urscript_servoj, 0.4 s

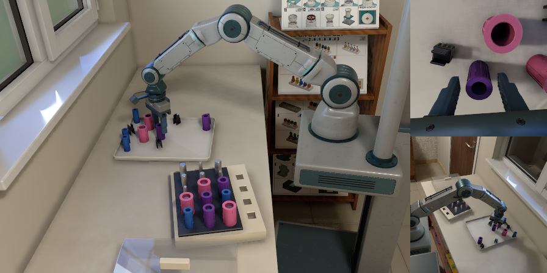R joints -1 54 -3 74 3 51 -53, 688 -9 53, 0 0 -100, 76 -65 0, 50. Torso joints 505. Base. Camera 152 1232 841, 24 -81 -53, -97 -25 -5
servoj([-0.0138, 0.9497, -0.0507, 1.2972, 0.0553, 0.8962, -0.9172])
rq_move(139)
set_torso([0.505])
set_base([0.000, 0.000, 0.0000])

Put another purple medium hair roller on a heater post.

servoj([-0.0136, 0.9506, -0.0505, 1.2959, 0.0553, 0.8949, -0.9172])
rq_move(193)
set_base([0.000, 0.000, 0.0004])
